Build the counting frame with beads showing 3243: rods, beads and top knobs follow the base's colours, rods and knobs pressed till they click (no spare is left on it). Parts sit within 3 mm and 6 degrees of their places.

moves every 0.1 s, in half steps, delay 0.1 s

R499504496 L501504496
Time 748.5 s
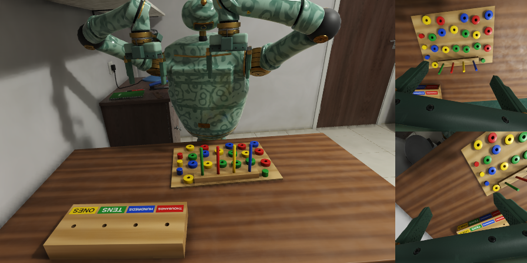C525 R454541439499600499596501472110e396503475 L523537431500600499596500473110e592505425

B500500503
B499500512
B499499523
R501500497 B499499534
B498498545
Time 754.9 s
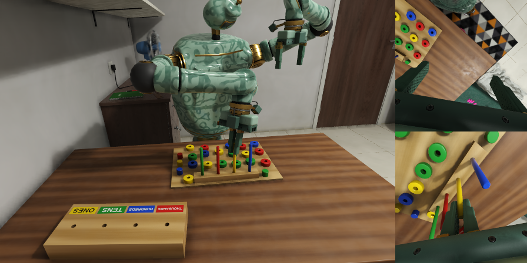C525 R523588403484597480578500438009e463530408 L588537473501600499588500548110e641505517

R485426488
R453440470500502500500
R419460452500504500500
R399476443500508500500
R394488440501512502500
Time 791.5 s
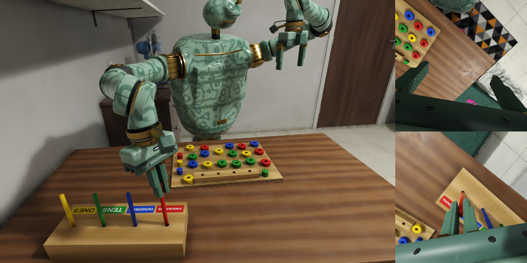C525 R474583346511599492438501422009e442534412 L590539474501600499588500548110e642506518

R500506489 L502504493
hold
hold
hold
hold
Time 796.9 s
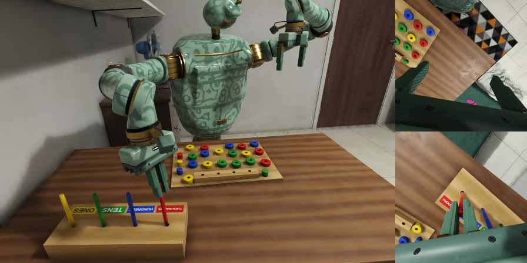C525 R473583346511599492438501422009e441534412 L590539473501600499588500548110e642506519

R492500503
R496502499
hold
hold
hold
R503502490
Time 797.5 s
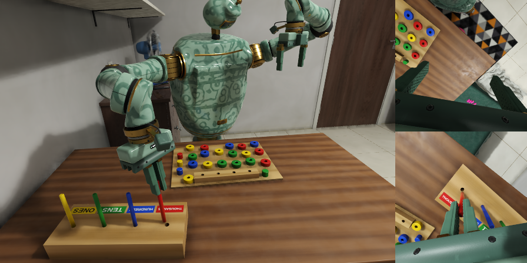C525 R472583348511599492438501422009e439534413 L590539473501600499588500548110e642506519

R506502487
R509504484
R509504484
R506508487
R504512492
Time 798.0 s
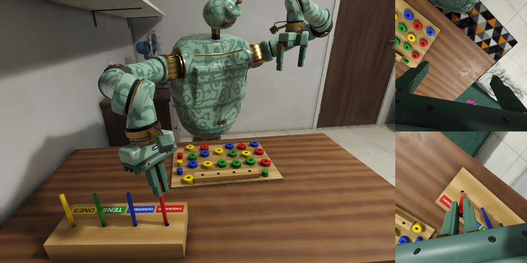C525 R474583346511599492438501422009e441534412 L590539473501600499588500548110e642506519

R502514493
R502518493
R501522491
R501528491
R501532491
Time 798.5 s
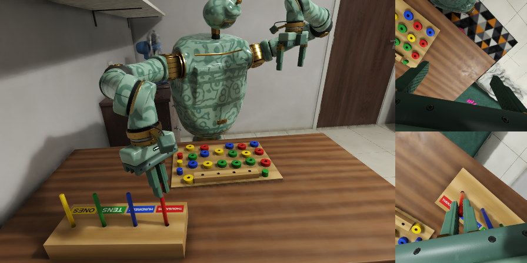C525 R474583346511599492438500422009e441534412 L590539474501600499588500548110e642506519

R500506489 L502504493
R500506489
hold
hold
hold
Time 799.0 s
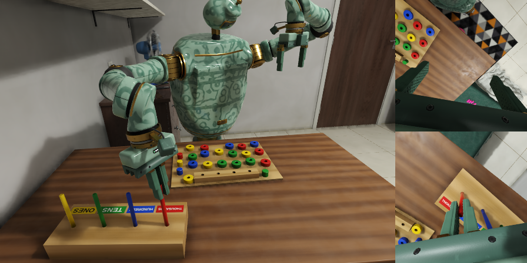C525 R474584346511599492438501422009e441534412 L590539473501600499588500548110e642507519

hold
R502502493
R500498494
hold
hold
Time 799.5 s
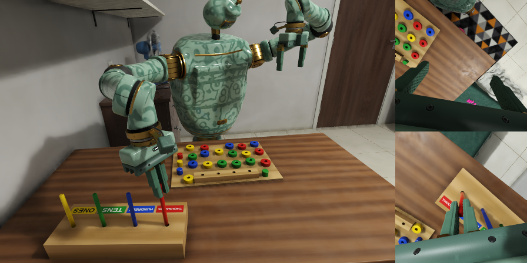C525 R474583346511599492438501422009e441534412 L590540473501600499588500548110e642507519

hold
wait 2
R497502499
R492500503
R492500503
hold
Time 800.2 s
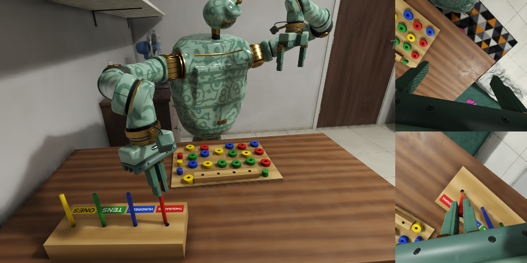C525 R472583347511599492438501422009e439534413 L590540473501600499588500548110e642507519

R501502496
R500502494
hold
hold
hold
R505504490
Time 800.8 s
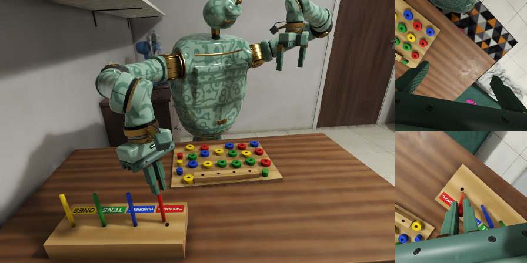C525 R472582348511599492438501422009e439534413 L590540473501600499588500548110e642507519

R508504487
R509504484
R509506484
R504510488
R504514492
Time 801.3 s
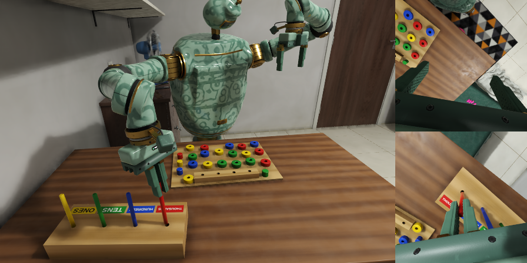C525 R474583346511599492438501422009e441534412 L590540473501600499588500548110e642507519

R502516493
R502520493
R501526491
R501530491
R500506489500500500500 L502504493
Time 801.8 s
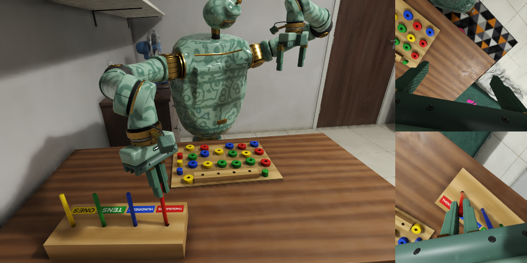C525 R474583346511599491438500422009e442534412 L590540474501600499588500548110e642507519

R501506491502500499500
R501506491
hold
hold
hold
